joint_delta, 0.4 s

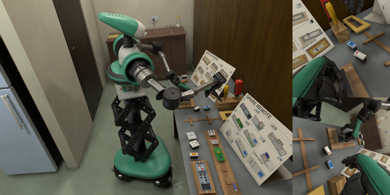R joints 50 67 -47 91 -75 76 77, 488 -324 176, 39 -2 -92, -32 93 -16, 96, tips 15 -12 123, 21 106 124, 4 106 125, -13 107 122, -28 104 102. L joints 76 19 -108 107 28 -60 101, 379 -108 62, -8 -22 -97, -97 25 3, 0, tips 17 -35 106, 19 -54 108, 7 -45 65, -10 -42 57, -21 -41 52. Torso joints 324. Base. Camera -162 -1321 993, 16 81 -56, 96 -26 -10

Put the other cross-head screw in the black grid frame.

Rt500500500i500500500r500500500 L494498498493494504500500t501496498i500504498m500500500r500500500l500500500 B500500500
